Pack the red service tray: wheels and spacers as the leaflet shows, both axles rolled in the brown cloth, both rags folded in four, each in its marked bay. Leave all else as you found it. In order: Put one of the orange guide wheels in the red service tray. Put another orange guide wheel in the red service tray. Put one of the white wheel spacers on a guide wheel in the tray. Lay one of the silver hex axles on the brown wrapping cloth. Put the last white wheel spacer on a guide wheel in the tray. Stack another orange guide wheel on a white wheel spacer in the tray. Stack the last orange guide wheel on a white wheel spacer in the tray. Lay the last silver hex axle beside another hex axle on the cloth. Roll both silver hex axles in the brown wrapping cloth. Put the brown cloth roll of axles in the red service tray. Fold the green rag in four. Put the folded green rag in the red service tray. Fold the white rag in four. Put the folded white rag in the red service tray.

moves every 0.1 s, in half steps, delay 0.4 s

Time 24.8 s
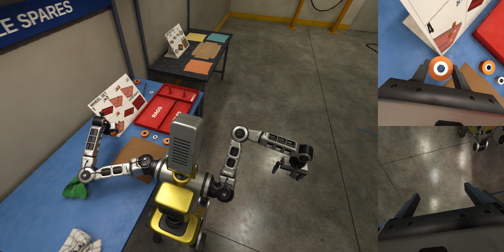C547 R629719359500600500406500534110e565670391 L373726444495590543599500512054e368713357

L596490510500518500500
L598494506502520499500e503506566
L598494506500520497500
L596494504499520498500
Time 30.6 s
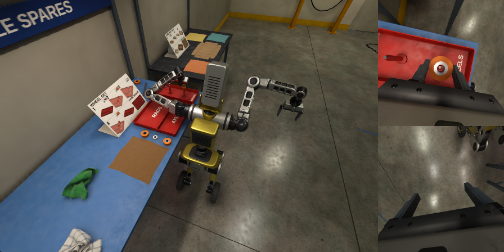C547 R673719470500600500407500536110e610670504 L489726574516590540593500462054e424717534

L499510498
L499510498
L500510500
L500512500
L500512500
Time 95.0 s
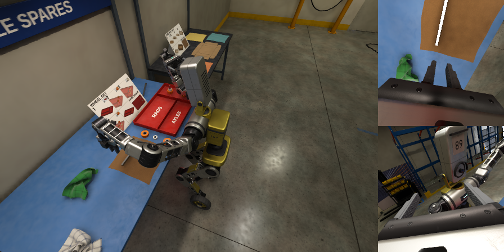C547 R487649516560497420423527442110e485715551 L397704388501600500594500465025e458657351

R378578417560562444500e488476491
R384586435557564449500e488474491
R388588453553566457500e487472490
R391588470550568464500e491474492
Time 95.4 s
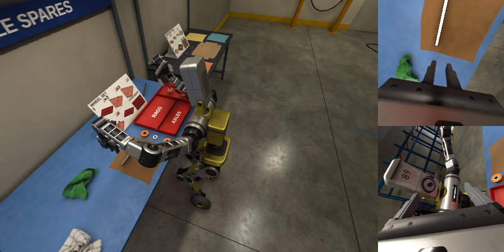C547 R462658491533517407445584496110e482711549 L397704388501600500594500465025e458657351

R398586485545570470500e491474492
R404582496543568480500e494476492
R413574502541562491500
R434558496542542505500
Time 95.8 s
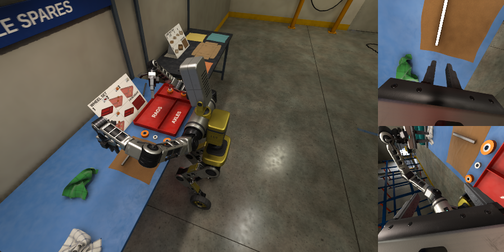C547 R437677478502550413490586550110e479705546 L397704388501600500594499465025e458657351

R463538478541512517500e489456483
R496520455541480524500e491440482
R522510443540456525500e494438479
R536508439534444522500e497444480
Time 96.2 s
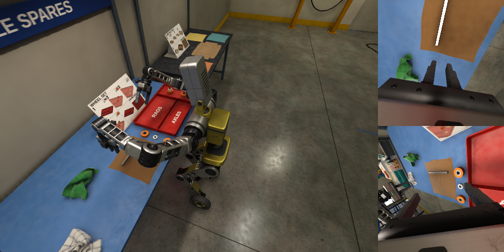C547 R419693477477573436527568568110e477699544 L397704388500600500594500465025e458656351

R541514448531444517500e498454481
R540516457528448514500e501452482
R539518465526452510500e502456483
R534518472523454507500e503464485
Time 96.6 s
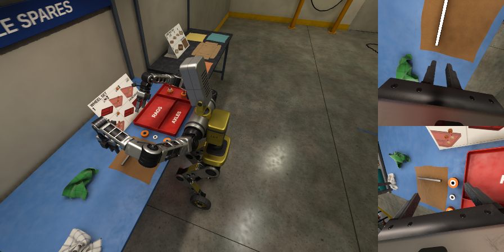C547 R418699467469586458503545589110e475688540 L397704388501600500594500465025e458657351

R531520478522458506500e504464482
R528520484519464505500e505466484
R526518488518468504500e505470486
R521516491515472503500e505474486
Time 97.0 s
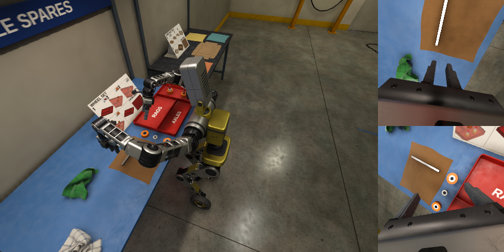C547 R426703458475591466464524590110e475678536 L397704388501600500594500465025e458657351

R518516494514476502500e506478488
R516514498513478500500e504480489
R514512499511482501500e504482492
R512510499508486501500e504488495
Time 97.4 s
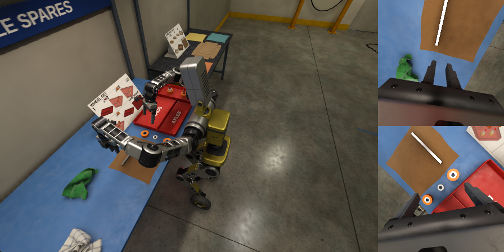C547 R432707455480595474440509580110e476671532 L397704388501600500594500465025e458657351

R509508498506490501500e504490495
R504506499504492499500e502492496
hold
R501500502
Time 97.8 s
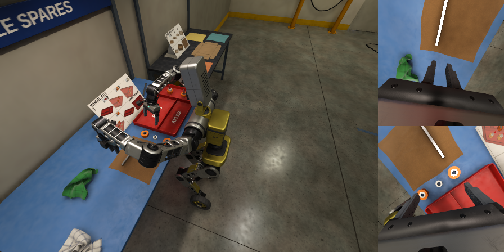C547 R436710454483596480429502570110e477666530 L397704388501600500594500465025e458657351

R501500502500500500500
hold
hold
R500514497500500500460
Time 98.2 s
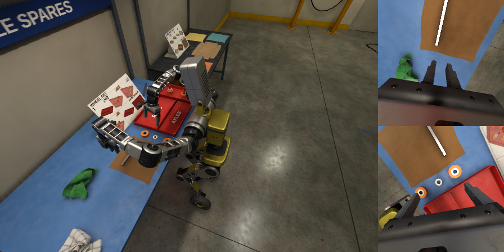C547 R437711454484597482425500566110e477664529 L397704388501600500594500465025e458657351

R501532494500500500460
R503550490500500500460
R504560489500500500481
R504564489
R504566489
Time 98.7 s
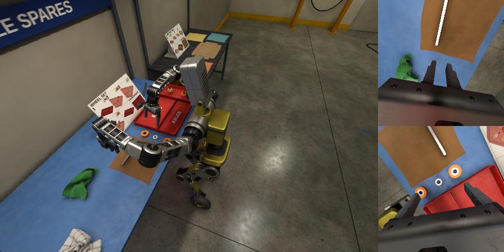C547 R437712454484597482425500566095e477665529 L397704388501600500594500465025e458657351

R503564488
R501562489
R502550493
R504534495
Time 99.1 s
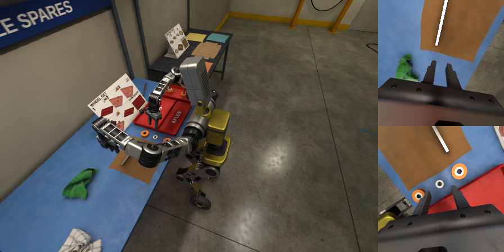C547 R438725452484597482425500566051e474670528 L397704388501600500594500465025e458657351

R502516496
hold
hold
R498506501
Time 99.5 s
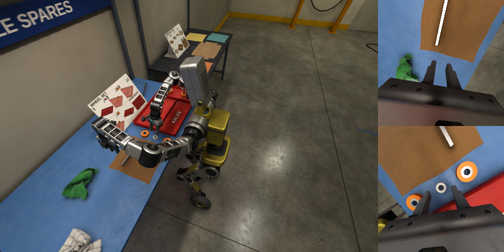C547 R438738449484597482425500566051e472675527 L397704388501600500594500465025e458657351

R497514500
R499524498
R499528498
R499530498
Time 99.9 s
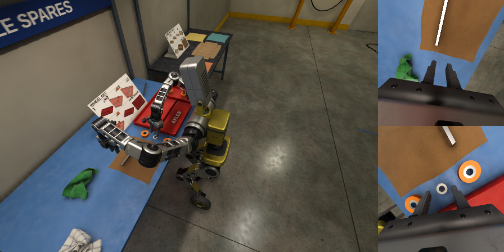C547 R438740449484597481425500566051e471676526 L397704388501600500594500465025e458657351

R497528500
R497524500
R499516498
hold
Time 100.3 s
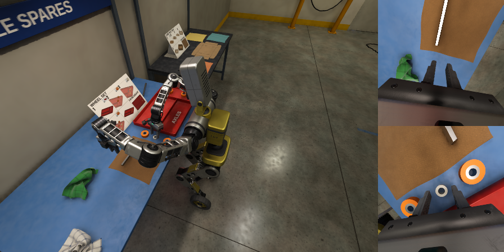C547 R438745449484597481425500566051e470679526 L397704388501600500594500465025e458657351

R500502500
hold
hold
R500500500500500500494
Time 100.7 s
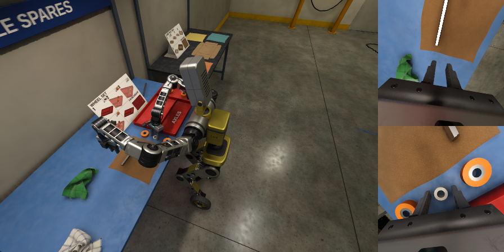C547 R438750448484597481425500566051e470681525 L397704388501600500594500465025e458657351

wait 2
R500500500500500500494
hold
R500500500500500500494
hold
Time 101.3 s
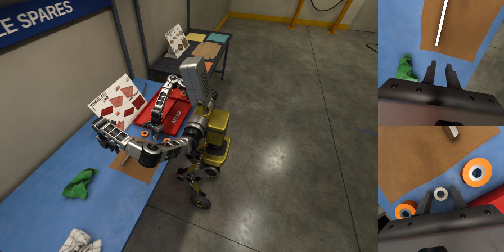C547 R438750449484597481425500566045e470681525 L397704388501600500594500465025e458657351

R500500500500500500494
hold
hold
hold
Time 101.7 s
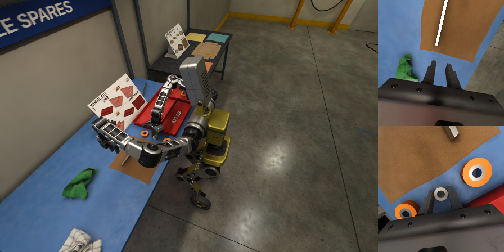C547 R438750449484597481425500566033e470681525 L397704388501600500594500465025e458657351

R500500500500500500494
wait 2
R500476500
R501450502e510468503
R503432510500502500500
R506428524500506500500
R509446554500512500500
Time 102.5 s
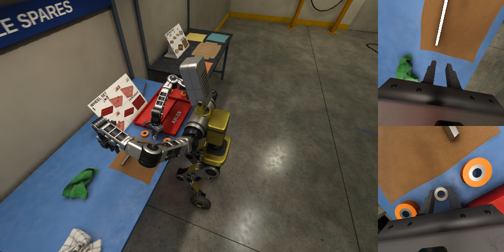C547 R438750449484597481425500566031e470681525 L397704388501600500594500465025e458657351

R515468582500520500500
R519480597500524500500
R520484598500524500500
R518484599502524499500
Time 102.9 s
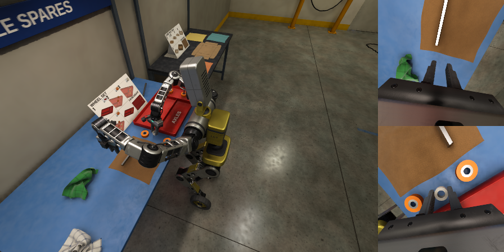C547 R438737451483597482427500568031e473674528 L397704388501600500594499465025e458657351

R518484599502524499500
R518484599500524500500e570494562
R520484598500524500500e574500559
R520484598502524499500e571508553
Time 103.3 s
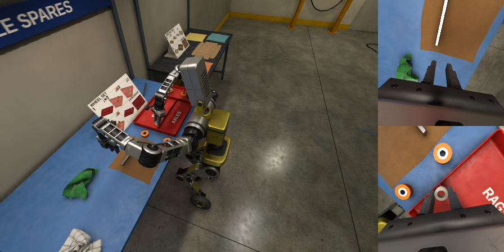C547 R441731468480597484437500578031e483671545 L397704388501600500594500465025e458657351

R520484598502524499500e575508548
R523484599502524499500
R529486596502524499500
R540492591500524500500
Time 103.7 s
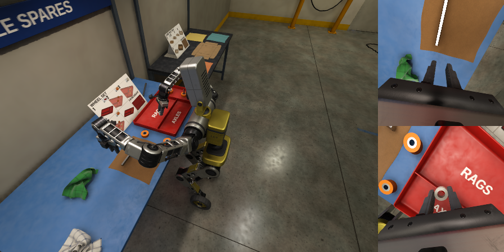C547 R446727492477597488454500589031e498671559 L397704388501600500594500465025e458657351

R548496589500522500500
R554498587502522499500
R556498586502524499500
R555496584500524500500
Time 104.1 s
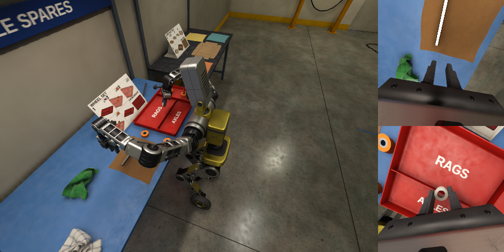C547 R451724514476597493471500596031e515674569 L397704388501600500594500465025e458657351

R553496585500522500500
R554498587502522499500
R556498586502524499500
R556498586500524500500
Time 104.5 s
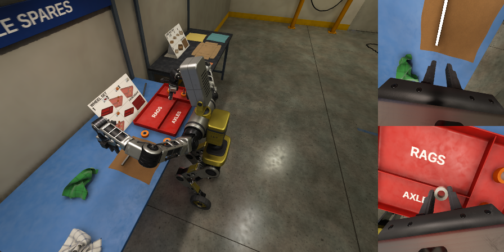C547 R463723533475597497488500599031e535682575 L397704388501600500594500465025e458657351

R554498587500524500500
R553502583500522497500
R549508573500520497500
R531518550502514499500
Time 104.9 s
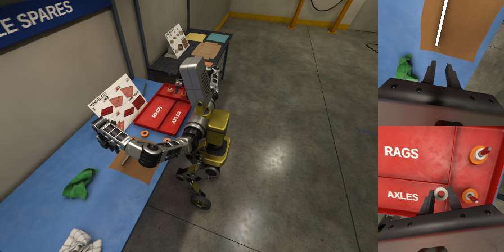C547 R475723552474597501506500600031e553691575 L397704388501600500594499465025e458657351

R513524523e517518492
R503518508e506514495
R501506502
hold
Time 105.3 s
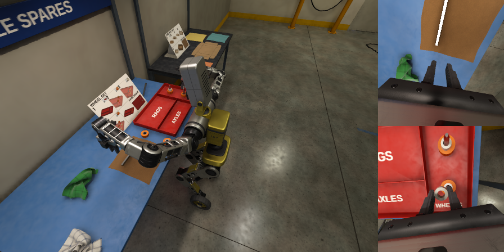C547 R486723570476597505522501597031e566699572 L397704388501600500594500465025e458657351

hold
R499500498
R499504498
R498510497
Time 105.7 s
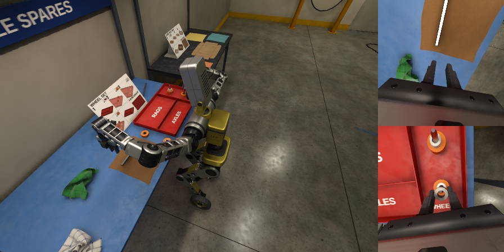C547 R488726573476597506525500597031e568701571 L397704388501600500594500465025e458657351

R499512496
R500510497
R499510498
R500512500
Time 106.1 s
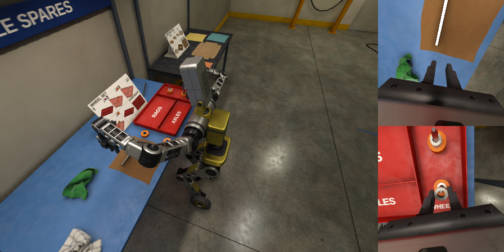C547 R488727573476597506525500597031e568701571 L397704388501600500594500465025e458657351

R500512500
R500510500
R500510500
R500512500
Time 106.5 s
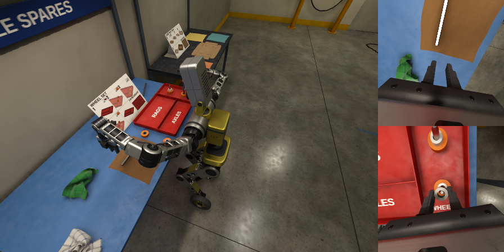C547 R488729572476597506525500597031e568702570 L397704388501600500594500465025e458657351

R500512500
R500512500
R500510500
R500510500
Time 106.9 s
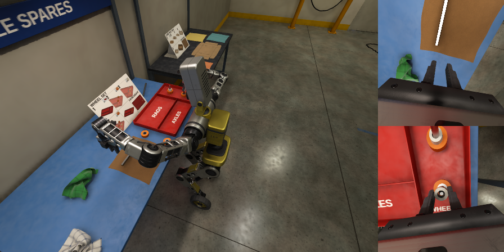C547 R488732572476597506525500597031e569702570 L397704388501600500594500465025e458657351

R500512500
R500512500
R500512500
R502510499
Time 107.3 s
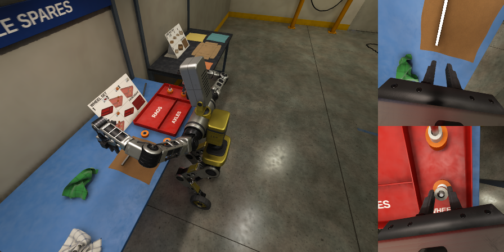C547 R488734572476597506525500597031e570703570 L397704388501600500594500465025e458657351

R502510499
R500512500
R499512498
R499512498
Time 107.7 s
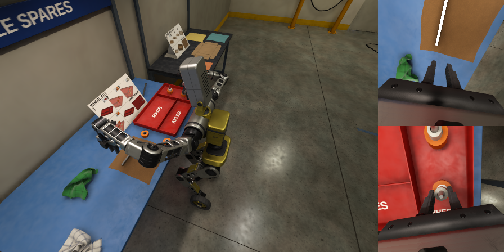C547 R488737572476597506525500597031e571703569 L397704388501600500594500465025e458657351

R500512500
R502510499
R500510500
R500510500
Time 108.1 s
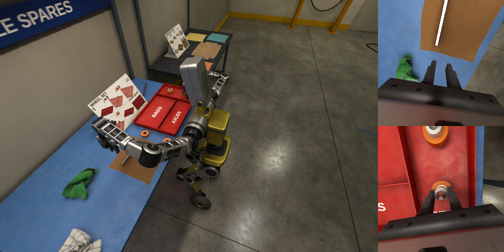C547 R488739572476597507525500597031e571703569 L397704388501600500594500465025e458657351

R500500500
hold
hold
hold
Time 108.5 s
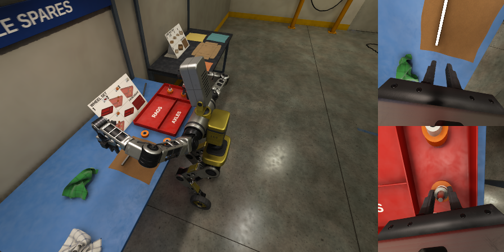C547 R488741572475597507525500597031e572703569 L397704388501600500594500465025e458657351

hold
hold
R500500500500500500519
hold
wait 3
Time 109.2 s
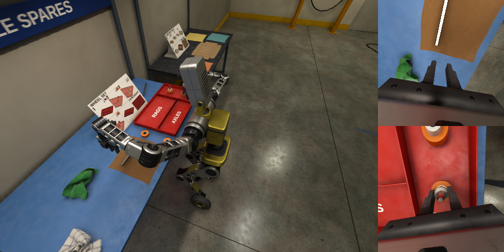C547 R488741572476597506525500597031e572703569 L397704388501600500594500465025e458657351

hold
R500478500500500500530
R499452498
R498430497
R493424490
R477444470499492498500
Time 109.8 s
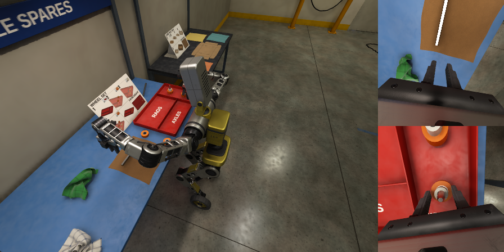C547 R488741572476597506525500597050e572703569 L397704388501600500594500465025e458657351

R460470448499482498500
R448488432500478500500
R443496423500478500500
R442500421498478501500
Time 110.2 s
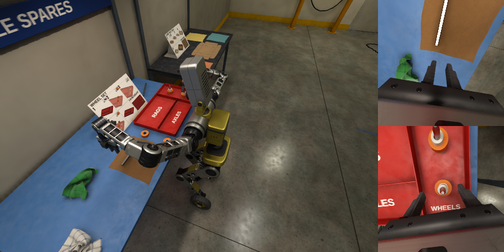C547 R487728571476597506525500597080e568700571 L397704388501600500594500465025e458657351

R443500423498476501500e433460508
R443500423500476500500e427454503
R442498421500476500500
R442500421498476501500
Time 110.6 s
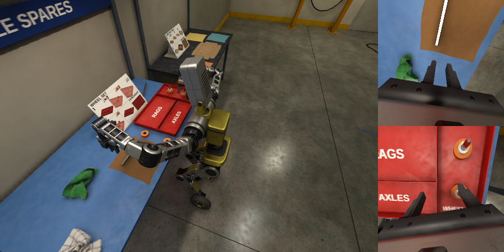C547 R477724557476597503510500599080e556693575 L397704388501600500594500465025e458657351

R443500423498478501500
R443498423498478501500
R443500420500476500500
R448502419500476500500e417474471
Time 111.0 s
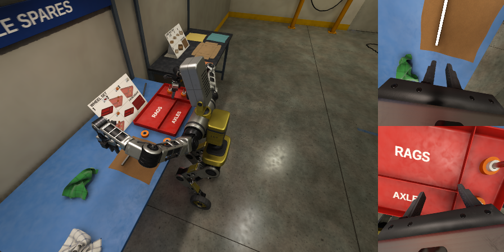C547 R464724540476597498492500600080e539684575 L397704388501600500594500465025e459657351

R451504417498476501500e422474464
R454504417498476501500
R455506416498478501500
R457508415498478501500
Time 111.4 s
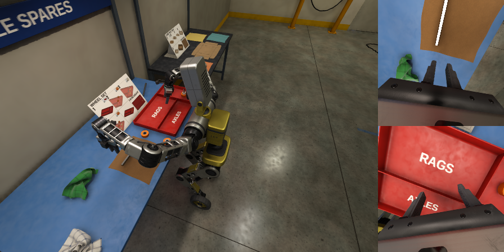C547 R452724523477597494475500597080e520678572 L397704388501600500594500465025e458657351

R458508413501476502500
R458506413501476502500
R456506413498478501500
R457506415498478501500
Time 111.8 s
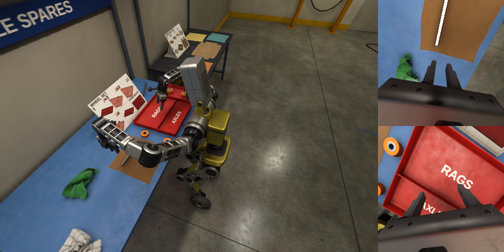C547 R441725504478597489458501591080e503673563 L397704388501600500594500465025e458657351

R457506415498476501500
R457506415498476501500
R458512416500478500500e454506424
R462528428501484502500
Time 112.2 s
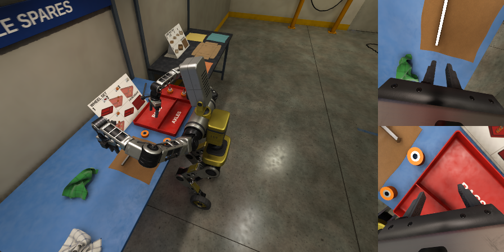C547 R432726485480597486443500582080e487673550 L397704388501600500594500465025e459657351

R470542445500488503500
R479546466
R487542483
R494524492
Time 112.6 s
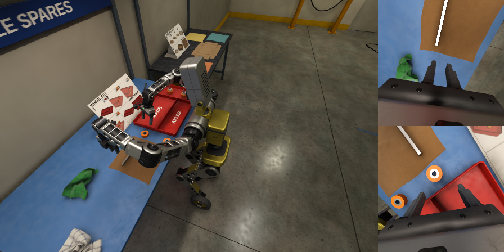C547 R423728466484597482429501571080e475675534 L397704388501600500594500465025e458657351

R499508498500500500500
R501500502
hold
hold
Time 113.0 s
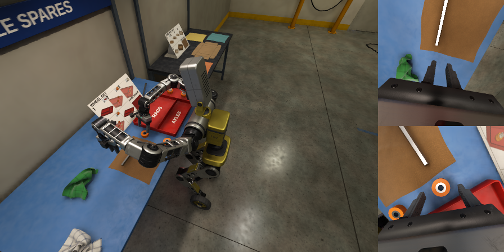C547 R418737457484597481425500567080e470680525 L397704388501600500594500465025e459657351

R500506500
R499516498
R500526497
R500532497
R502534499
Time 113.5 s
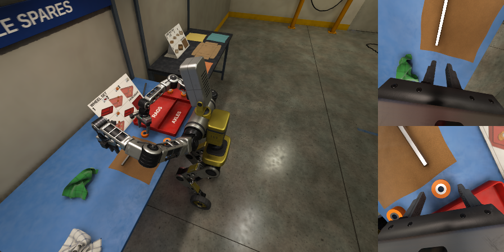C547 R418738457484597481425500567080e470681525 L397704388501600500594500465025e459657351

R500532497
R500526497
R500518500
R500508500
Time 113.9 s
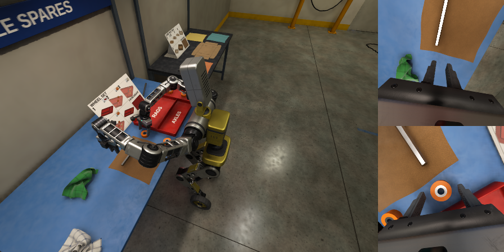C547 R418744457484597481425500567080e469683525 L397704388501600500594500465025e459657351

hold
R500500500
hold
R500500500500500500492
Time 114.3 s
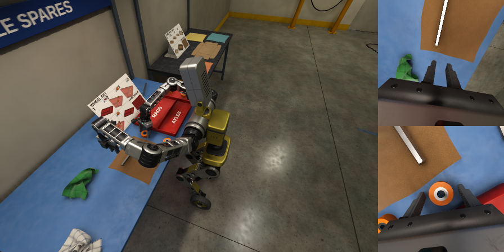C547 R418749456484597481425500567080e468686525 L397704388501600500594500465025e459657351

hold
R500500500500500500492
hold
R500500500500500500492
hold
R500500500500500500492
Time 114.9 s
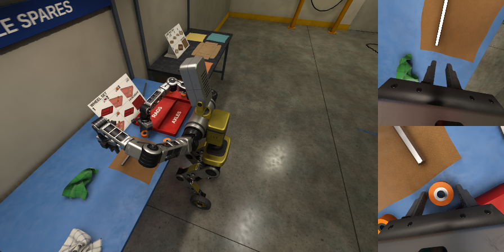C547 R418749456484597481425500567072e468686525 L397704388501600500594500465025e459657351

hold
R500500500500500500492
hold
hold
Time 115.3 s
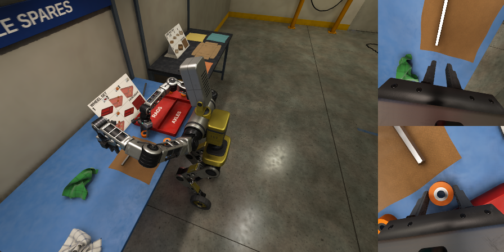C547 R418749456484597481425500567058e468686525 L397704388501600500594500465025e459657351

hold
R500476500
R501452502
R502432509500502500500
R507428522500504500500
R513442550500512500500
R520466578500520500500
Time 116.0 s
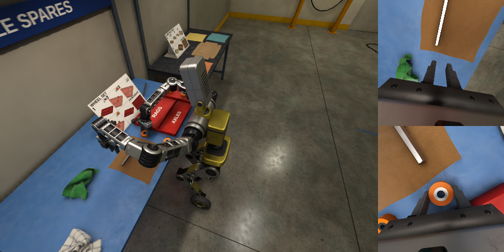C547 R418749456484597481425501567055e469686525 L397704388501600500594500465025e459657351

R524480593500524500500
R526484596502524499500
R526484596502524499500
R526484596500524500500e557486564
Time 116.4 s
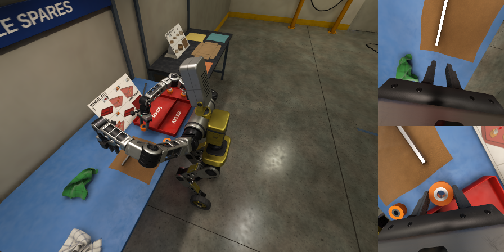C547 R419734462483597482429500570055e472678530 L397704388501600500594500465025e458657351

R526484596500524500500
R528482595500524497500
R528482595500524497500
R526484596500524500500
